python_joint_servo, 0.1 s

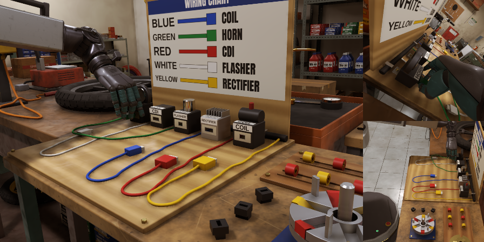R joints 7 79 199 -41 -84 108, 703 -210 33, 6 -9 -99, -29 -95 7, 27, tips 12 38 120, 22 94 122, 4 67 124, -13 59 120, -28 60 108. Torso joints 715. Camera -24 -729 237, 87 43 -26, 43 -90 -5
arm.servo_j([0.124, 1.372, 0.199, -0.724, -1.468, 1.887])
arm.gripper.move(0.027)
arm.move_thumb(0.012, 0.038, 0.120)
arm.move_index(0.022, 0.094, 0.122)
arm.move_middle(0.004, 0.067, 0.124)
arm.move_ring(-0.013, 0.059, 0.120)
arm.move_little(-0.028, 0.060, 0.108)
torso.move(0.715)

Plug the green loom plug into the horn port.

arm.servo_j([0.125, 1.372, 0.202, -0.724, -1.464, 1.888])
arm.gripper.move(0.012)
arm.move_thumb(0.019, 0.062, 0.108)
arm.move_index(0.022, 0.094, 0.121)
arm.move_middle(0.005, 0.052, 0.119)
arm.move_ring(-0.013, 0.058, 0.120)
